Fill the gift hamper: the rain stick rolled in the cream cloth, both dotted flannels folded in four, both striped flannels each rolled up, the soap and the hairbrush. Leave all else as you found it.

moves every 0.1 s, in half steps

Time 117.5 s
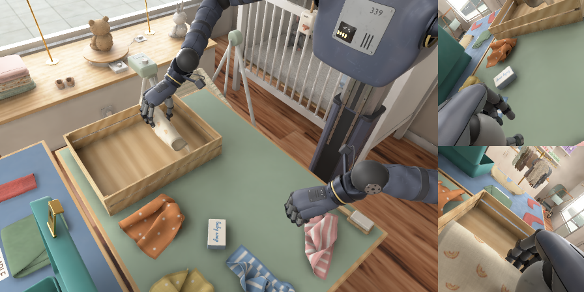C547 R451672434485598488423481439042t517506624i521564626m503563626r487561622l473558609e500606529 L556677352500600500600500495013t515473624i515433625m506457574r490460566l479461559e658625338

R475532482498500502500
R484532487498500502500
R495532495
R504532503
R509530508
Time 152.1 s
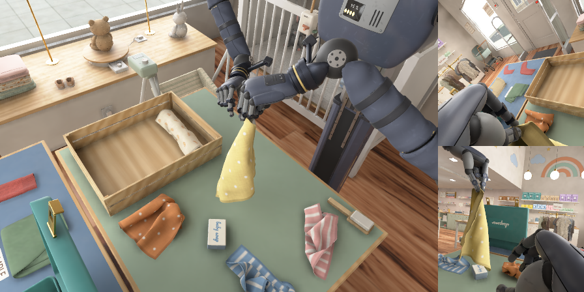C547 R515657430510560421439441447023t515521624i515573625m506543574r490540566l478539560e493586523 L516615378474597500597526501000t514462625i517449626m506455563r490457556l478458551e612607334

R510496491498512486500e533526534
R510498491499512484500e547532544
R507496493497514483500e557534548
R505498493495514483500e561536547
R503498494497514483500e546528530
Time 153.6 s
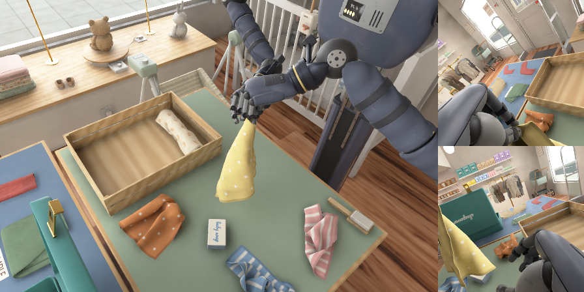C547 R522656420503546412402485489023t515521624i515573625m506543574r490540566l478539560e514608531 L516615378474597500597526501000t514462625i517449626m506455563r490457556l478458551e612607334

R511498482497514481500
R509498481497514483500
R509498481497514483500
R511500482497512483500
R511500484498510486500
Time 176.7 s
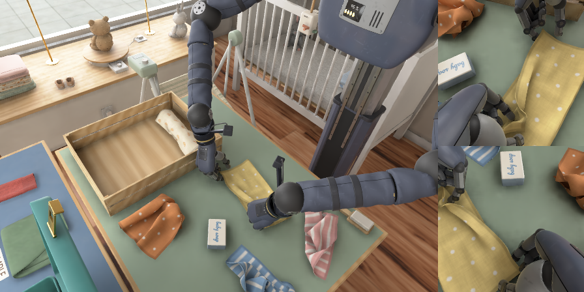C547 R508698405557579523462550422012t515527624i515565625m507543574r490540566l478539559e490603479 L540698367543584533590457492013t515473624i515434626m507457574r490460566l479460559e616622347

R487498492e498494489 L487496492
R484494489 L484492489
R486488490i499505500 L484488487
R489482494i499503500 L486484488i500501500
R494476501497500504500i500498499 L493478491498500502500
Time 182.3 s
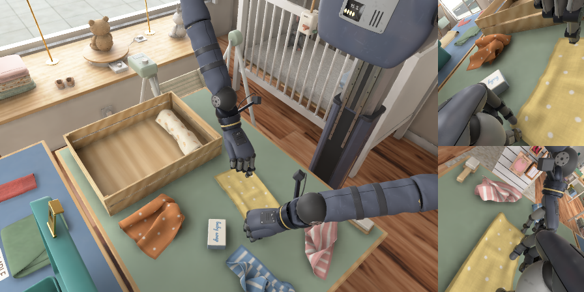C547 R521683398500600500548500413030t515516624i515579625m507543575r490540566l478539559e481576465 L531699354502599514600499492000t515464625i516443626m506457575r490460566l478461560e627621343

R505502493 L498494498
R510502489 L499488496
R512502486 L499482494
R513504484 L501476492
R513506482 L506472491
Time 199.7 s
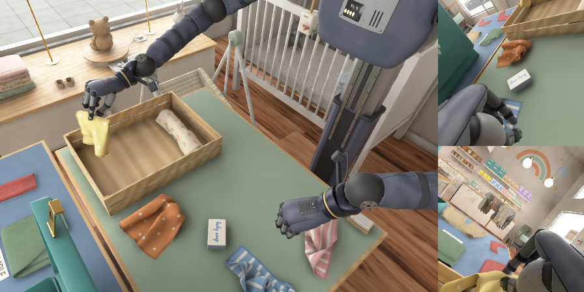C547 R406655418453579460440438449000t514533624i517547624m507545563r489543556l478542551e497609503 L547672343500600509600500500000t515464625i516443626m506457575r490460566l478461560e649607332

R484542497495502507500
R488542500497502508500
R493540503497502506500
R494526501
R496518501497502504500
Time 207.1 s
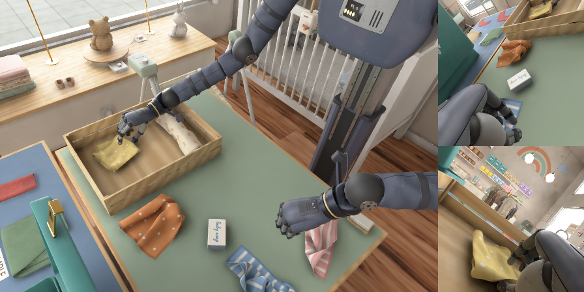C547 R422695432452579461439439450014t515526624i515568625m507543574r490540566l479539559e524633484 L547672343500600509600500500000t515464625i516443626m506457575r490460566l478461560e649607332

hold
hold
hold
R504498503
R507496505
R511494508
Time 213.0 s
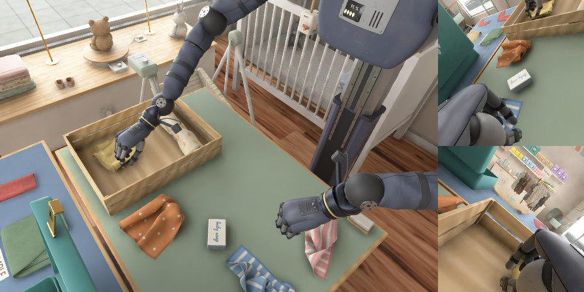C547 R429692406473593474434463434003t514534624i516560625m506543574r490540566l478539560e495610487 L547672343500600509600500500000t515464625i516443626m506457575r490460566l478461560e649607332

R490500509500502500500
R489500508500504500500
R486500510500504500500
R487498508500504500500
R489500508
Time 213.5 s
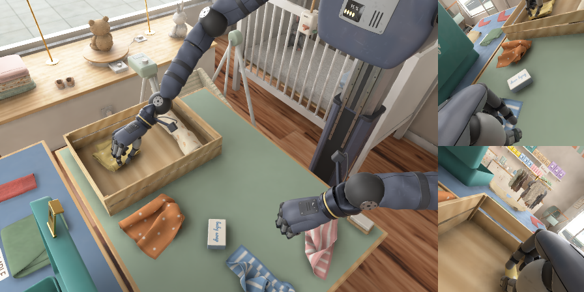C547 R426692408473593475432463436003t514534624i516560625m506543574r490540566l478539560e495611487 L547672343500600509600500500000t515464625i516443626m506457575r490460566l478461560e649607332

R489500508500504500500
R489500508
R487498508500504500500
R489500508
R489500508500504502500
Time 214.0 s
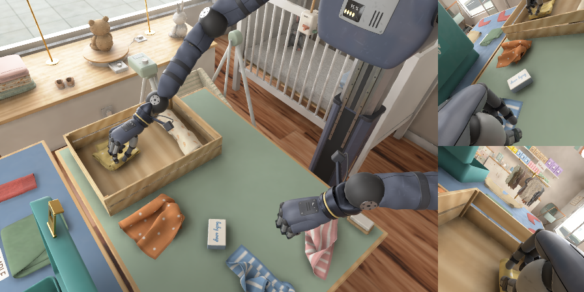C547 R423692410472593476430463438003t514534624i516560625m506543574r490540566l478539560e495611486 L547672343500600509600500500000t515464625i516443626m506457575r490460566l478461560e649607332

R488502510
R486500510500504500500
R486500510
R487500508500502500500
R489502508500504500500
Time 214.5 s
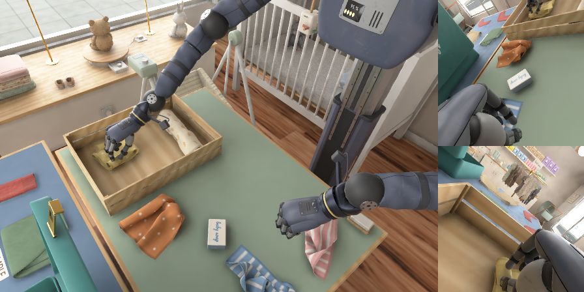C547 R420692412471593476429463440003t514534624i516560625m506543574r490540566l478539560e497612485 L547672343500600509600500500000t515464625i516443626m506457575r490460566l478461560e649607332

R488500510
R489498508500504500500
R489500508
R487498506500502500500
R490500509500502500500
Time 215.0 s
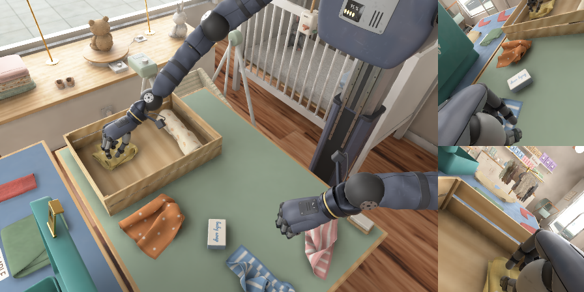C547 R416692415471593477427463442003t514534624i516560625m506543574r490540566l478539560e497613484 L547672343500600509600500500000t515464625i516443626m506457575r490460566l478461560e649607332

R493500507
R495500505500502500500
hold
hold
R498500500
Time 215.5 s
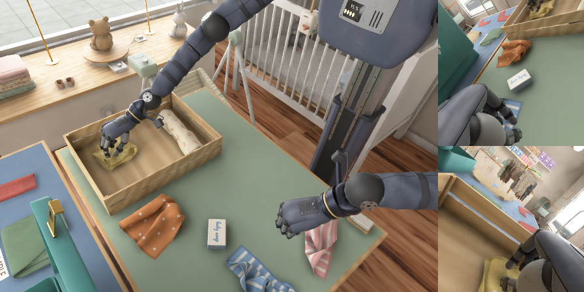C547 R415693416471593477426463443003t514534624i516560625m506543574r490540566l478539560e497613483 L547672343500600509600500500000t515464625i516443626m506457575r490460566l478461560e649607332

hold
hold
R505498495
R510496491
R510492489500500502500
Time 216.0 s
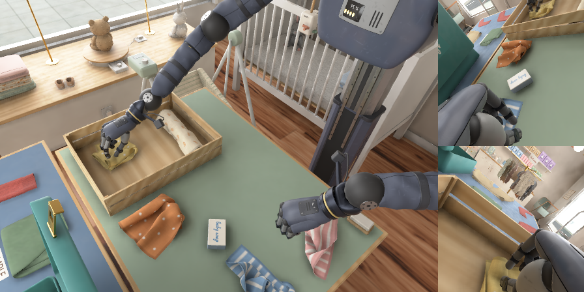C547 R415692415470593477426463443003t514534624i516560625m506543574r490540566l478539560e496612483 L547672343500600509600500500000t515464625i516443626m506457575r490460566l478461560e649607332

R513492492e484478510
R515488494500500500500
R512482502500500498500
R511474508503498494500
R510464516505496493500
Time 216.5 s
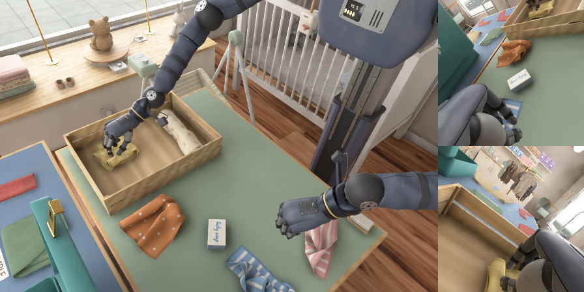C547 R419689414471593478426463443003t514534624i516560625m506543574r490540566l478539560e491604488 L547672343500600509600500500000t515464625i516443626m506457575r490460566l478461560e649607332

R507456521508492491500
R506454525508492489500
R502456527510492487500
R499464528510490489500
R492470533508488489500
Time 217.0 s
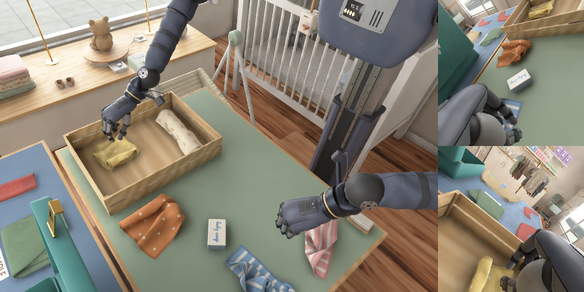C547 R420677421481597484428475435003t514534624i516560625m506543574r490540566l478539560e483586494 L547672343500600509600500500000t515464625i516443626m506457575r490460566l478461560e649607332

R490476537508488489500
R485476540508488491500
R483482540507486493500
R484488534507488495500
R490492523505492495500
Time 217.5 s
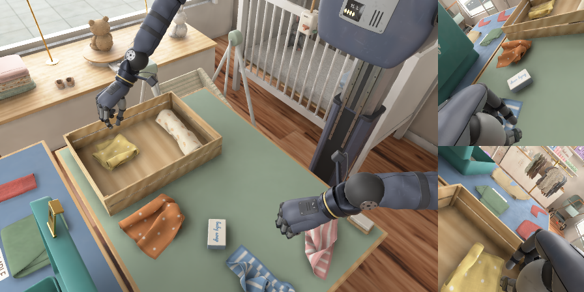C547 R417672431489599489434484426003t514534624i516560625m506543574r490540566l478539560e480576496 L547672343500600509600500500000t515464625i516443626m506457575r490460566l478461560e649607332

R496496512
R497498504
hold
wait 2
R500498498 L500498500
Re498498502 Le503508496
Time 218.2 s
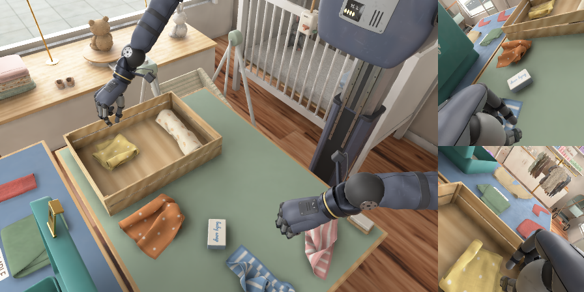C547 R416672433491599489435486425003t514534624i516560625m506543574r490540566l478539560e480575495 L547672343500600509600500500000t515464625i516443626m506457575r490460566l478461560e649606332

Re497500506 Le503514494
Re497500508 Le503520492
Re495498505 Le503520492
Re495498503 L500498500e503524492
Re497498504 Le504524490
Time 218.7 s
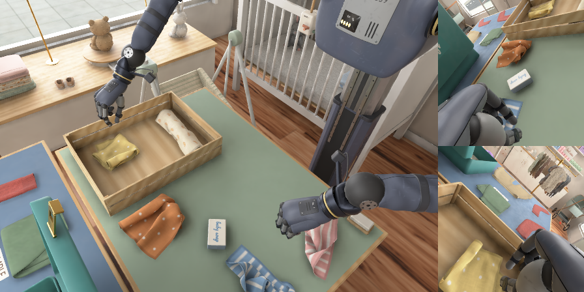C547 R416672433491599489435486425003t514534624i516560625m506543574r490540566l478539560e479575497 L547672343500600509600500500000t515464625i516443626m506457575r490460566l478461560e649612330

Re497500504 Le502526490
Re500500502 Le501524492
Re500500502 Le501522494
R500500500e500500500 L500500500e501518494
Re500502500 Le501516494
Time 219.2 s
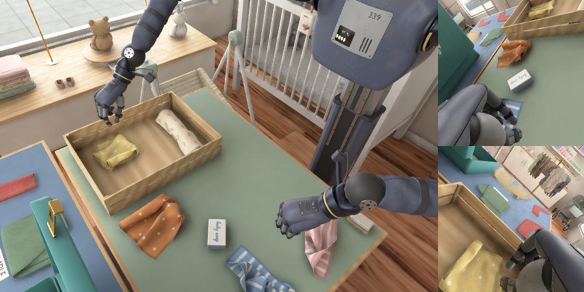C547 R416672433491599489435486425003t514534624i516560625m506543574r490540566l478539560e479575497 L547672343500600509600500500000t515464625i516443626m506457575r490460566l478461560e650618328

L500502500
hold
hold
hold
hold
Rt501501500
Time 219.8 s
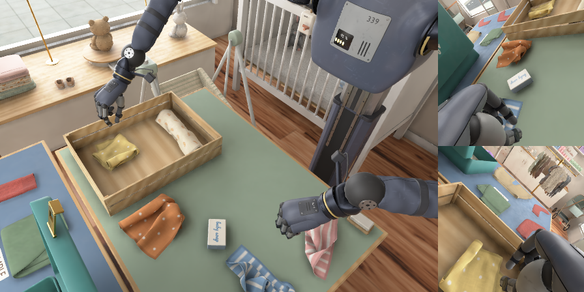C547 R416672433491599489435486425003t514534624i516560625m506543574r490540566l478539560e479575497 L547672343500600509600500500000t515464625i516443626m506457575r490460566l478461560e650619327

R495504491503502505500t501502500i500499500
R487508482506504511500t501508498i501493498m500500499r500500499l501500499
R480512472509504518500t500501500i500499500m499500500r500501500l501500500
R473516465511506522500t500507498i501494498m500500499r500500499l500500499
R470518461512508524500t500499501i500501501m500500501r500500501l500500501
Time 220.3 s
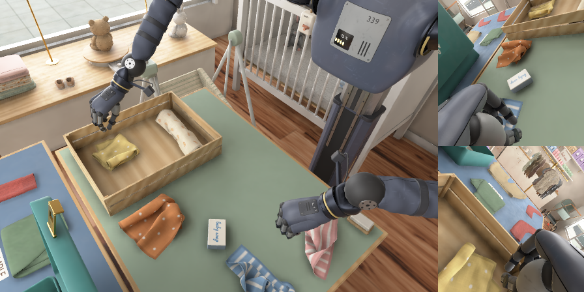C547 R411674427477597497434482427000t515540623i516555624m506543573r490540565l479539559e478577490 L547672343500600509600500500000t515464625i516443626m506457575r490460566l478461560e650619327

R470522461512510524500t500502499i500498499m500501500r500499500l500500499
R472522463510508524500t501508497i501492497m500500498r500500498l500500498e500534441
R475522466509506522500t500500501i500501500m500500501r500501500l501500500e502544454
R478522472507506517500t501505499i501496499m500500499r500501499l500500499e504544462
R484524477508506515500t500499501i500501501m500500497r500500497l501500497e507544469
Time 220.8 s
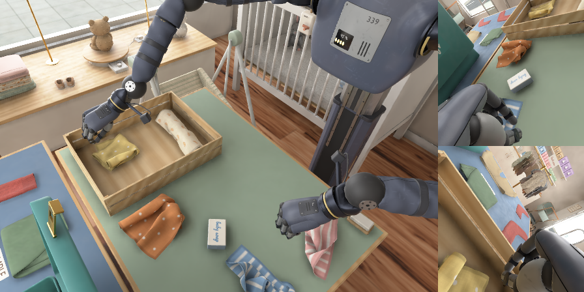C547 R403680418460591507433476429000t516541623i517554624m506544573r490541565l479539558e478585475 L547672343500600509600500500000t515464625i516443626m506457575r490460566l478461560e650619327

R486524484506504511500t499496501i499502502m500500501r500500501l500500501e508542477
R490524488503502507500t499500500i500501500m500500501r500500501l500500502
R493524493t500497501i500502501m500500502r500500502l500500502
R496526497500500502500i500501500m500500501r500500501l500500501
R498524500e506532499
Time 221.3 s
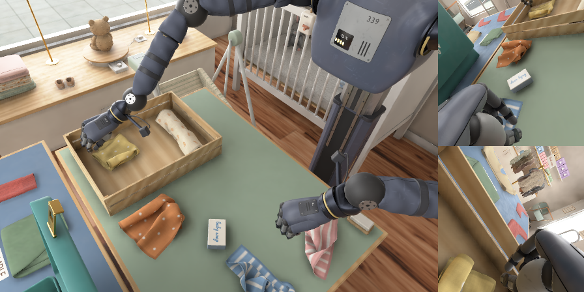C547 R401687416456589510434475430000t515538625i516556625m506544574r490540566l479539559e480595470 L547672343500600509600500500000t515464625i516443626m506457575r490460566l478461560e650619328

R500522500e506530501
R500516502e505524505
R500512500e506518503
hold
hold
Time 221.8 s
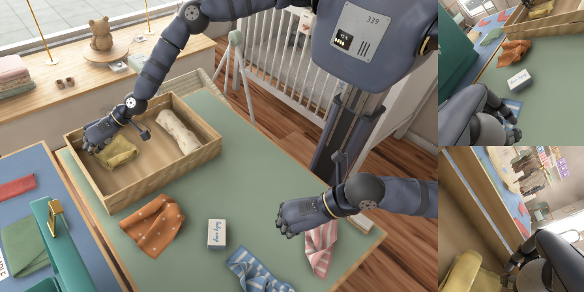C547 R401690416456589510434475430000t515537625i516556625m506544574r490540566l478539560e481601471 L547672343500600509600500500000t515464625i516443626m506457575r490460566l478461560e650619327

hold
R502488502498500498500t500496499i499504500 L502496500498500502500t500503500i500497500
R504474503496500497500t500487500i499513500e491482527 L502490502495500503500t500512500i499488500
R507458505495502495500t500483500i499517500e489468541 L504486503495500503500t500515500i499485500
R511448506493502493500e488462547 L504484503495500505500
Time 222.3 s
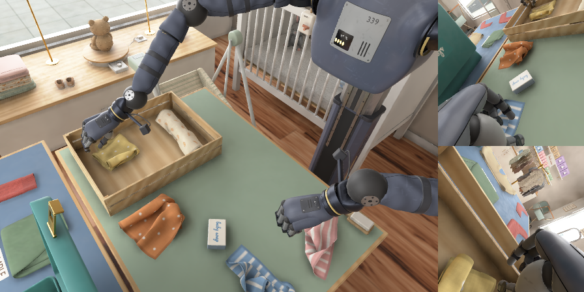C547 R402684416458591508432475431018t515524625i515570625m506544574r490540566l478539560e480597475 L547670343498600506600502500017t515476625i515430626m506457575r490460566l478461560e651618327

R513440504493502491500e490458549 L504480503493500505500
R514440500493502491500 L506478503493500507500
R514444498491502490500 L506478501493498507500
R515452496492502489500e497468530 L506480501495498505500
R515464492492502489500e499474520 L504478503495500505500
